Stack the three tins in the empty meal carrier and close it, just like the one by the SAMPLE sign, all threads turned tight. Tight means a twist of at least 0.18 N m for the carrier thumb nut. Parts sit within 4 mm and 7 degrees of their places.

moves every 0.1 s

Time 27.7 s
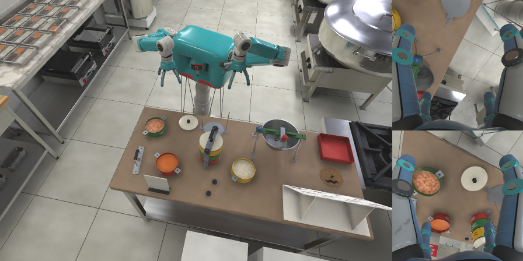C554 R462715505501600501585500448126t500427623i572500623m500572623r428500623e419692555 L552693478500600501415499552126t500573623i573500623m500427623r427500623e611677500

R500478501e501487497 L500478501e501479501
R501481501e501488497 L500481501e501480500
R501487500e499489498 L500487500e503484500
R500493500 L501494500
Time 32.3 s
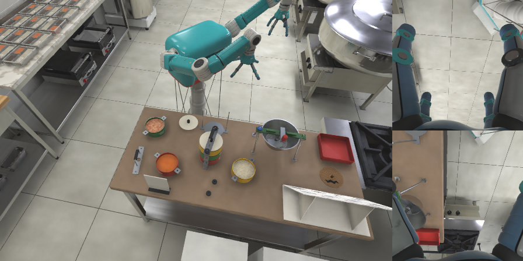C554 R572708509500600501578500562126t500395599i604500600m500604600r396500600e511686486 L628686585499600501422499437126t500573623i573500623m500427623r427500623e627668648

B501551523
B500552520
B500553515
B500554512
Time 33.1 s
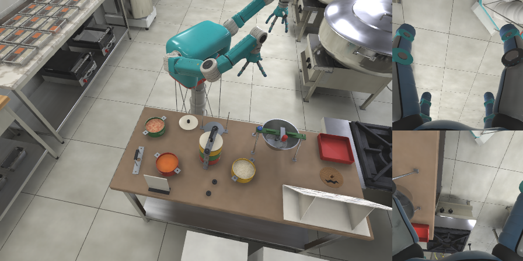C554 R578709512500600501573500568126t500395599i604500600m500604600r396500600e519686485 L628686591499600500427499431126t500573623i573500623m500427623r427500623e623668655

hold
hold
hold
hold
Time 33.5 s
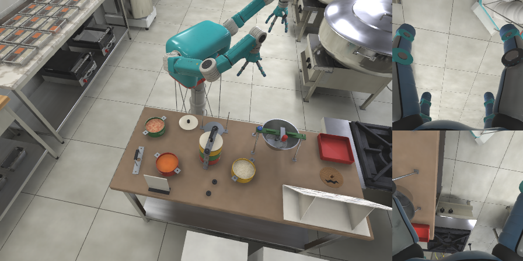C554 R578708512500600501573500569126t500395599i604500600m500604600r396500600e519686485 L628686592499600500428499431126t500573623i573500623m500427623r427500623e622668656

hold
hold
R494500496500503500500t500501501i499500501m500499501r501500501e492498493 Lt500498500i498500500m500502500r502500500 B500500500
R488503489500506500500t500508507i490500509m500490509r510500509e484494486 Lt500490500i490500500m500510500r510500500
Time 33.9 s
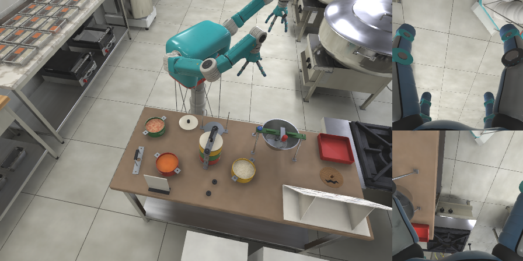C554 R578709512500600501574500567126t500395599i604500601m500604601r396500601e518686484 L628686593499600500428499431126t500572623i572500623m500428623r428500623e622668656

R479505482500510500500t500511509i488500510m500488510r512500510e475492479 Lt500488500i488500500m500512500r512500500
R473507476500514500500i492500506m500492506r508500506e466490474 L499499502t500489500i489500500m500511500r511500500
R467508474500517500500i498500500m500498500r502500500e458486474 L497498504t500493500i489500500m500511500r511500500
R465509471500518500500t500495494i502500497m500502497r498500497e453482478 Lt500494500i489500500m500511500r511500500
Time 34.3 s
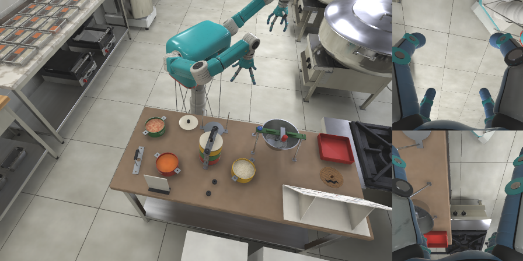C554 R567712502500600500586500552126t500411615i590500613m500590613r410500613e505681473 L628686593499600500428499431104t500559623i558500623m500442623r442500623e622668656

R465510468500519500500t500497496i512500489m500512489r488500489e452487480 Lt500495500i489500500m500511500r511500500
R464510467500519500500t500505502i514500486m500514486r486500486e455497480 Lt500495500i489500500m500511500r511500500
R464509468500519500500t500507505i513500487m500513487r487500487e458504482 Lt500493500i489500500m500511500r511500500
R464509469500519501500t500507505e459506485 Lt500492500i489500500m500511500r511500500
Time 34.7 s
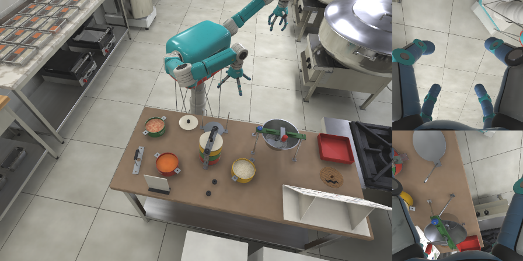C554 R552717488501600500597499525126t500412613i601500604m500600604r400500604e484678465 L628686593499600500428499431084t500552624i545500624m500455624r455500624e622668657

R464510469500519501500t500505504e459507487 L499498500t500491500i488500500m500512500r512500500
R465509469500518500500t500505503e458507490 Lt500492500i488500500m500512500r512500500
R465509469500518500500t500503502i498500503m500498503r502500503e458507493 Lt500491500i489500500m500511500r511500500
R464510469500519500500t500510505i489500511m500489511r511500511e460507496 Lt500488500i494500500m500506500r506500500
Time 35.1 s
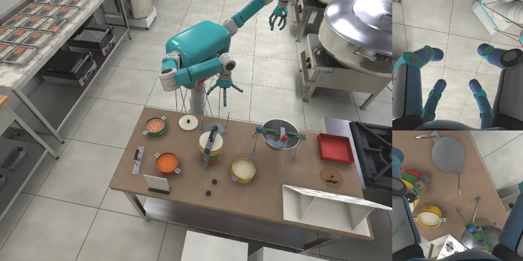C554 R536722474500600501600500497126t500418617i603500601m500603601r397500601e466681461 L628686593499600500428499431060t500541624i532500624m500468624r468500624e622668656

R464510469500519500500t500502501i493500507m500493507r507500507e460507498 L499499501t500488500i496500500m500504500r504500500
R464510468500519500500i488500509m500488509r512500509e462507501 Lt500497499i494500498m500506498r506500498
R465509468500519500500i491500506m500491506r509500506 Lt500490497i483500494m500517494r517500494
R465509469500518501500i490500506m500490506r510500506 Lt500496499i496500499m500504499r504500499
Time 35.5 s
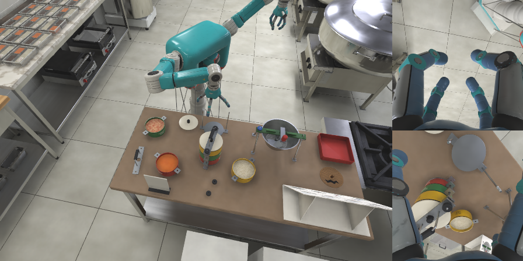C554 R521727460501600501595500469126t500420618i591500612m500591612r409500612e449684461 L628686593499600500428499430042t500531623i524500622m500476622r476500622e622668656

R465510469500518501500i490500506m500490506r510500506 Lt500488497i489500496m500511496r511500496
R465510469499518500500t500507503i492500504m500492504r508500504 Lt500500501i508500503m500492503r492500503
R465511469499519500500t500517506i480500508m500480508r520500508
R466513470500519500500t500498499i499500501m500499501r501500501
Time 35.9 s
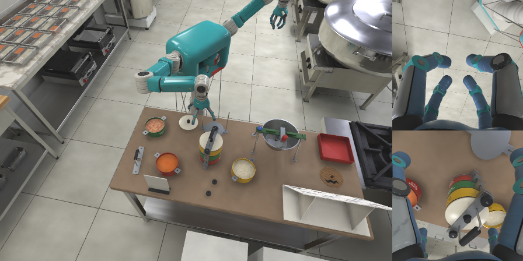C554 R505732446500600500582500443126t500426621i579500618m500579618r421500618e436688464 L628686593499600500428499431035t500526622i523500622m500477622r477500622e622668656

R466516470500518500500t500504502i486500506m500486506r514500506 Lt500502501i505500501m500495501r495500501
R467518470500518500500t500490496i506500498m500506498r494500498
R466523469500518500500i505500498m500505498r495500498
R467527470500517500500
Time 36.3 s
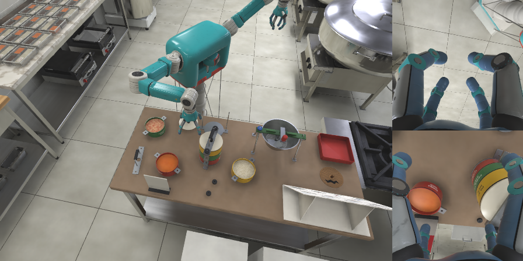C554 R490741433500600501564500423126t500422620i577500620m500577620r423500620e427691467 L628686593499600500428499431042t500528623i528500623m500472623r472500623e622668656

R468529471499517500500
R468531471499517500500
R468532472500517500500
R468532472500517500500
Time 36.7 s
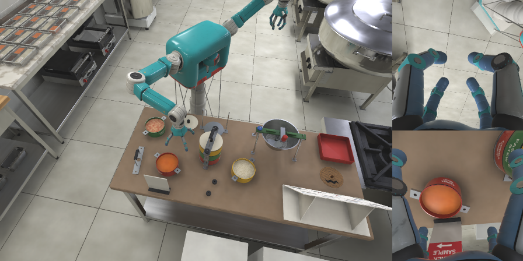C554 R476755420500600500542500409126t500419618i580500618m500580618r420500618e423694468 L628686593499600500428499431042t500528623i528500623m500472623r472500623e622668656

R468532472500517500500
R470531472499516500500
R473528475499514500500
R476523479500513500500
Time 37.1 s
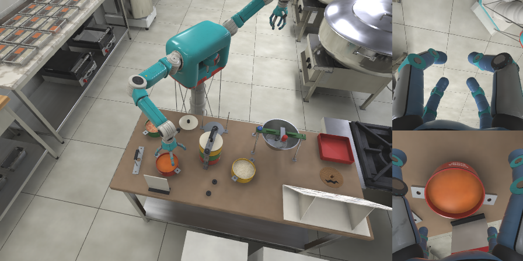C554 R463769408500600500519500402126t500420618i580500618m500580618r420500618e424698467 L628686593499600500428499431042t500528623i528500623m500472623r472500623e622668656

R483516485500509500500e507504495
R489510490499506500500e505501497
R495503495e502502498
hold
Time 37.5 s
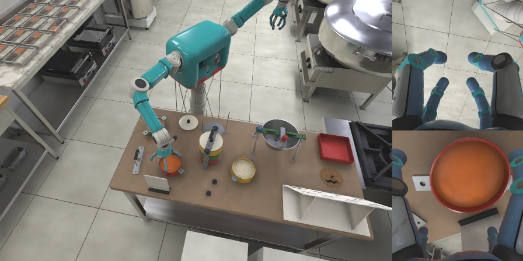C554 R458774403500600500509500400126t500420618i580500618m500580618r420500618e426700465 L628686593499600500428499431042t500528623i528500623m500472623r472500623e622668656

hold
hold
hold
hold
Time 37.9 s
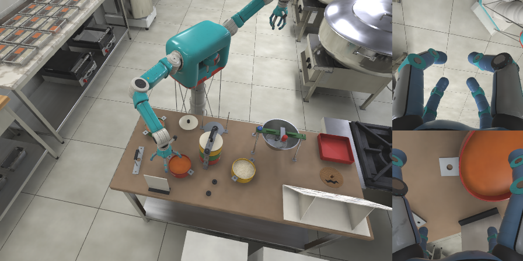C554 R458774403500600500509500400126t500420618i580500618m500580618r420500618e425700465 L628686593499600500428499431042t500528623i528500623m500472623r472500623e622668656

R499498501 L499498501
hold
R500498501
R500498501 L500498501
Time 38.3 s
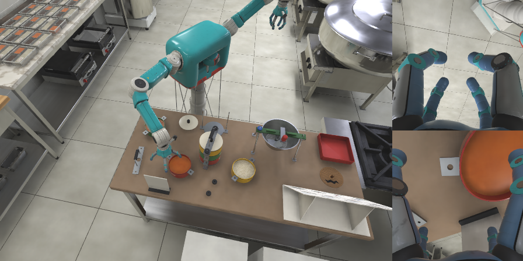C554 R457774403500600500509500400126t500420618i580500618m500580618r420500618e425700465 L628686593499600500428499431042t500528623i528500623m500472623r472500623e622668656

hold
hold
R510498498
R522498496500499500500
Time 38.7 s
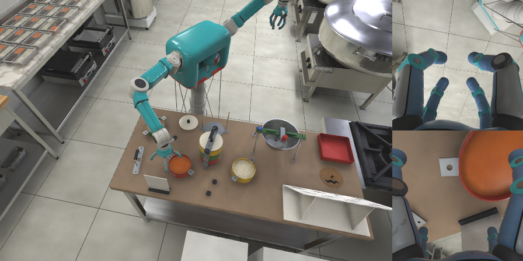C554 R459773403500600500509500400126t500420618i580500618m500580618r420500618e426700465 L628686593499600500428499431042t500528623i528500623m500472623r472500623e622668656

R533498494500498500500
R536497494
R532497494500499500500
R522498496500499500500
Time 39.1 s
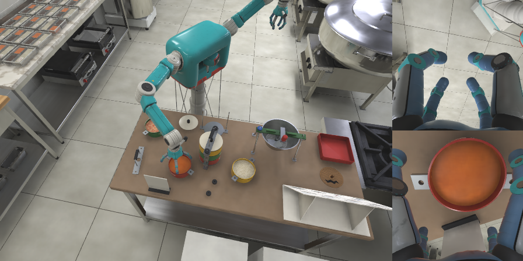C554 R474773400500600500511500401126t500420618i580500618m500580618r420500618e436703460 L628686593499600500428499431042t500528623i528500623m500472623r472500623e622668656

R511498499500499500500
R503498500
hold
hold
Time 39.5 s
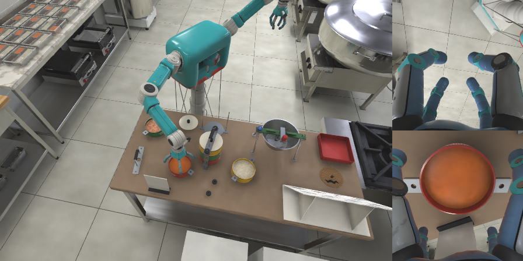C554 R476773400500600500512500401126t500420618i580500618m500580618r420500618e438704459 L628686593499600500428499431042t500528623i528500623m500472623r472500623e622668656

hold
hold
hold
R499499500
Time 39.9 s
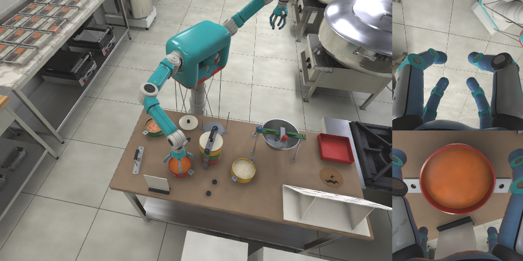C554 R476773400500600500512500401126t500420618i580500618m500580618r420500618e438704459 L628686593499600500428499431042t500528623i528500623m500472623r472500623e622668656

hold
hold
hold
R500509501
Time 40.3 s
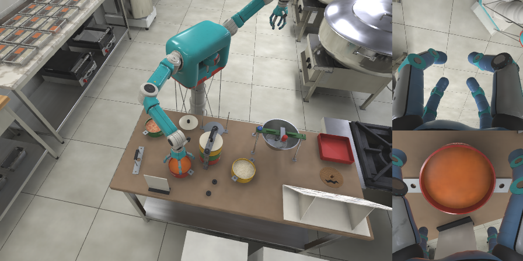C554 R476773399500600500512500401126t500420618i580500618m500580618r420500618e438704459 L628686593499600500428499431042t500528623i528500623m500472623r472500623e622668656

R500518501
R500521501
R500520501
R499518501
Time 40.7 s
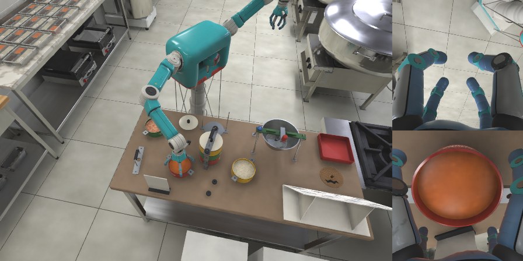C554 R477782400500600500512500401126t500420618i580500618m500580618r420500618e439708458 L628686593499600500428499431042t500528623i528500623m500472623r472500623e622668656

R499515500
R499509500
hold
hold
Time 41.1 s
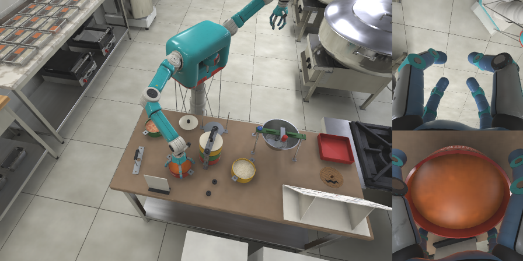C554 R476786400500600500512500401126t500420618i580500618m500580618r420500618e440710458 L628686593499600500428499431042t500528623i528500623m500472623r472500623e622668656

R500498501t500504503i497500502m500497502r503500502
Rt500512505i489500505m500489505r511500505
hold
Rt500509502i490500503m500490503r510500503
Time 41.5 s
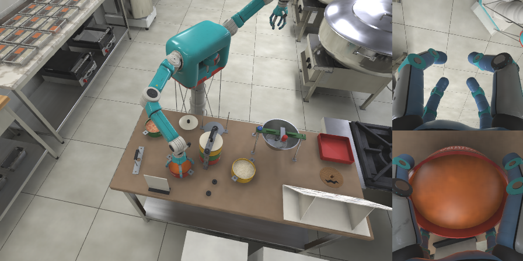C554 R476786400500600500512500401126t500429623i573500622m500573622r427500622e440710458 L628686593499600500428499431042t500528623i528500623m500472623r472500623e622668656

Ri493500501m500493501r507500501
Rt500495499i498500501m500498501r502500501
Rt500500501i487500504m500486504r514500504
Rt500510503i472500505m500472505r528500505
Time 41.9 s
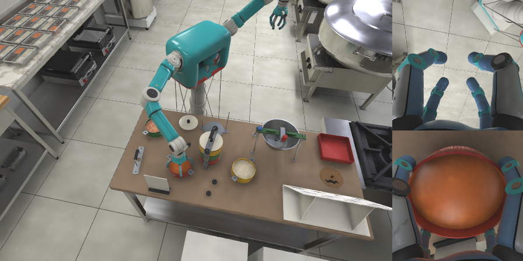C554 R476786400500600500512500401126t500428622i569500623m500570623r430500623e440710458 L628686593499600500428499431042t500528623i528500623m500472623r472500623e622668656

R500497501t500519504i461500503m500461503r539500503
R500488502r539500503
R501476503e497486502
R503461505r538500503
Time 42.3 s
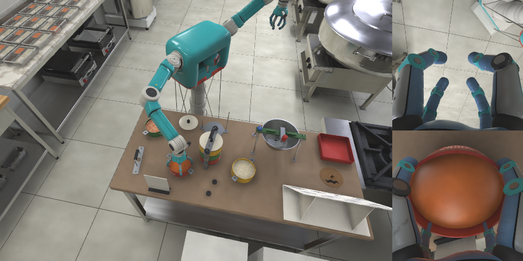C554 R477783400500600500512500401124t500431623i568500624m500568623r431500623e439707458 L628686593499600501428500431042t500528623i528500623m500472623r472500623e622668656

R506451509500498500500
R509448513500497500500
R510448515500497500500
R511448516500497500500
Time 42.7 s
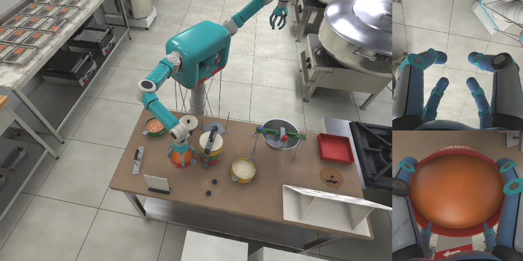C554 R480762405500600500515500401124t500431623i568500624m500568623r431500623e435699461 L628686593499600501428500431042t500528623i528500623m500472623r472500623e622668656

R512449517500497500500
R513450519500497500500
R515451521500497500500
R517456524500496500500e502484504
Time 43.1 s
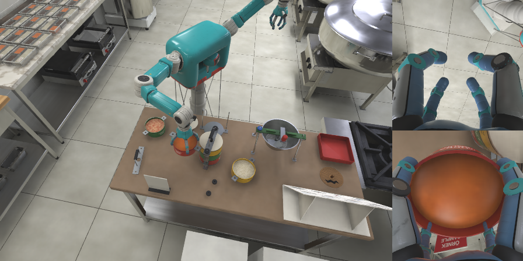C554 R486741412500600500520500402124t500431623i568500624m500568624r431500623e434692463 L628686593499600501428500431042t500528623i528500623m500472623r472500623e622668656

R520459527500495500500
R523462531500494500500
R525466534500493500500
R526471536500493500500
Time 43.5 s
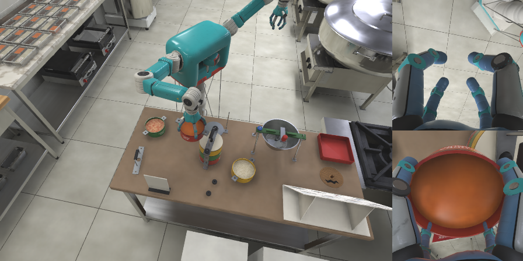C554 R496726425500600500528500404124t500431623i568500624m500568624r431500623e437687464 L628686593499600500428500431042t500528623i528500623m500472623r472500623e622668656

R528475538500493500500
R529484540500493500500
R530492541500493500500e515492498
R530501540501493500500e516494498
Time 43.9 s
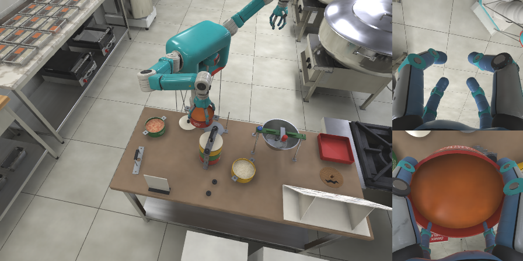C554 R509720442500600499538500408124t500431623i568500624m500568624r431500623e442683463 L628686593499600500428500431042t500528623i528500623m500472623r472500623e622668656

R530508540501493500500e518498496 L499499501
R529514540500492500500e519501495
R528517538500492499500e521502495
R525517535500493499500e522502496
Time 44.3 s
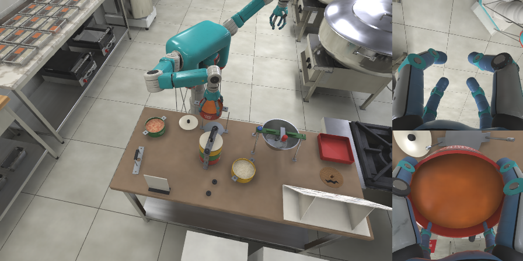C554 R523726459500600500549500413124t500431623i568500624m500568624r431500623e451683461 L628686593499600500428500431042t500528623i528500623m500472623r472500623e622668656

R522515531500495500500e522502496
R517511523500496500500e518502497
R511507516501497500500e513501499
R504502508
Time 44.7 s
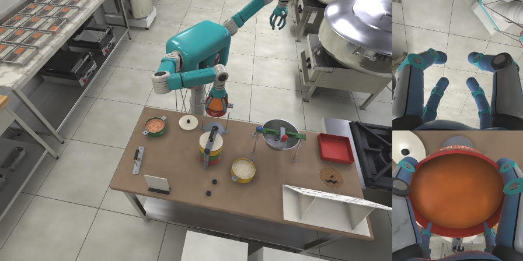C554 R531733469500600500554500416124t500431623i568500624m500568624r431500623e459684460 L628686593499600500428499430042t500528623i528500623m500472623r472500623e622668656

R501498503i463501503r538501503
Ri463501503r538501503
Ri463501503r538501503
R499498501i463501503r538501503
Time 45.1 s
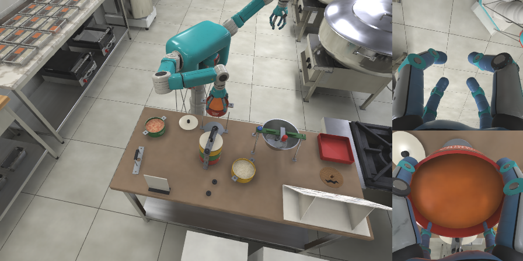C554 R531733470500600500555500416124t500431623i568500624m500568624r431500623e459684460 L628686593499600500428499431042t500528623i528500623m500472623r472500623e622668656

R499506501500499499500i463501503r538501503
R498516502i463502503r538502503
R498522502i463502503r538502503
R499522501i463502503r538502503
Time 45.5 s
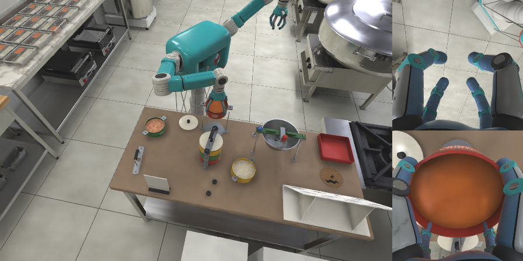C554 R531740470500600500555500417124t500431623i568500624m500568624r431500623e459687459 L628686593499600500428499431042t500528623i528500623m500472623r472500623e622668656

R499517501i463502503r538502503
R499512502i463502503r538502503
R499508501499500499500i463502503r538502503
R499506501i463502503r538502503
